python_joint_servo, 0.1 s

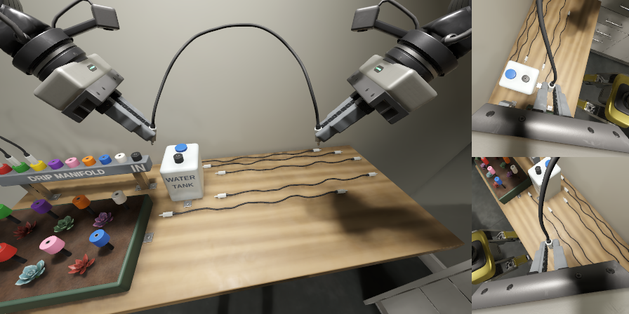R joints 118 64 -91 116 -57 75 -20, 382 -160 283, 14 51 -85, 97 -26 0, 12. L joints 125 64 -100 116 -55 73 -22, 383 162 285, 14 -51 -85, -96 -26 0, 12. Torso joints 415. Base. Head 0 40. Camera 125 0 438, 77 0 -64, 0 -100 0
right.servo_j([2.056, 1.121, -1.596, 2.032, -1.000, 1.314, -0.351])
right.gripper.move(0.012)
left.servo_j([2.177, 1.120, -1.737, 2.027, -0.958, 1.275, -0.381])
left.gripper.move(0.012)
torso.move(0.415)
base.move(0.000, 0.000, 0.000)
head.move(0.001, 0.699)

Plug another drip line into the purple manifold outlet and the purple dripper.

right.servo_j([2.055, 1.117, -1.597, 2.028, -1.002, 1.313, -0.350])
right.gripper.move(0.000)
left.servo_j([2.178, 1.125, -1.736, 2.030, -0.958, 1.277, -0.381])
left.gripper.move(0.000)
base.move(0.000, 0.000, 0.059)
head.move(0.003, 0.700)
